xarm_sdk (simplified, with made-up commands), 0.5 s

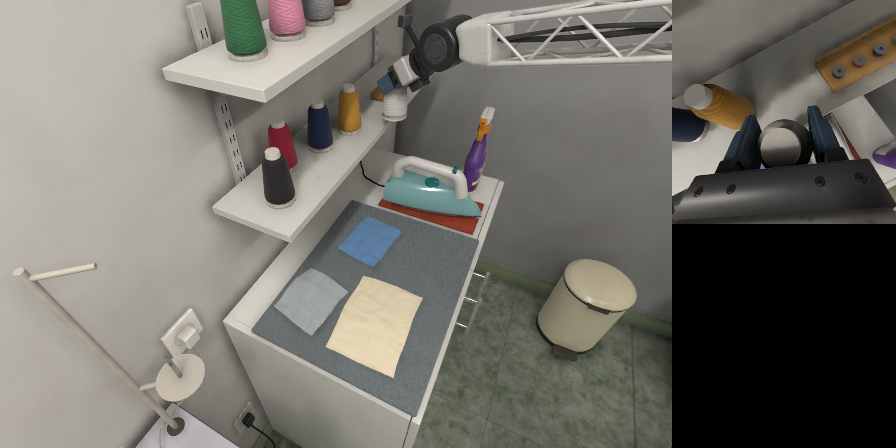R -17 -1042 441, -3 -76 -65, -100 3 0, 51. Camera 691 -476 825, -47 -54 -69, -73 69 -4
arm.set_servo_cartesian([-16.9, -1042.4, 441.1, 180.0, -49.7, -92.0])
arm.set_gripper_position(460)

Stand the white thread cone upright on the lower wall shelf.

arm.set_servo_cartesian([-25.3, -1108.6, 432.5, 179.6, -50.2, -92.2])
arm.set_gripper_position(380)
